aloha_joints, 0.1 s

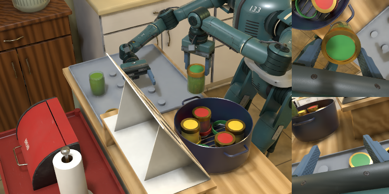R joints 58 29 -63 64 -39 56 -88, 575 -27 111, 7 98 -19, 100 -7 1, 88. L joints 104 40 -85 106 -76 100 -80, 422 148 242, 1 0 -100, 54 -84 1, 71. Torso joints 430. Base. Camera 1102 1337 1141, -29 -74 -60, -91 40 -5
[1.821, 0.703, -1.478, 1.857, -1.322, 1.751, -1.389, 0.64, 1.005, 0.502, -1.105, 1.114, -0.689, 0.980, -1.539, 0.80, 0.430, 0.000, 0.000, 0.000]

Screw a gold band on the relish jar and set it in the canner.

[1.851, 0.924, -1.493, 1.972, -1.301, 1.775, -1.010, 0.53, 0.953, 0.555, -1.138, 1.298, -0.761, 0.565, -1.405, 0.80, 0.432, 0.000, 0.000, 0.000]
